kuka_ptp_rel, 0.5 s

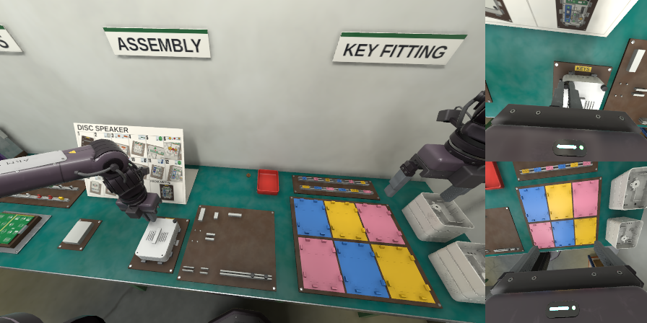R joints -11 132 16 114 -72 38 130, 413 -356 305, 0 0 -100, 0 -100 0, 110. L joints 107 71 -127 110 -68 -2 -52, 404 354 63, 0 0 -100, 2 -100 0, 8. Torso joints 737. Base. Camera 135 9 644, 70 8 -71, 11 -99 0

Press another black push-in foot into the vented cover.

R: PTP_REL {A1 -0.70, A2 0.31, A3 0.27, A4 -0.40, A5 0.27, A6 0.05, A7 0.10}
L: PTP_REL {A1 -4.00, A2 -0.55, A3 2.29, A4 -1.70, A5 1.12, A6 -0.84, A7 -0.91}
L: GRIP(0.5)
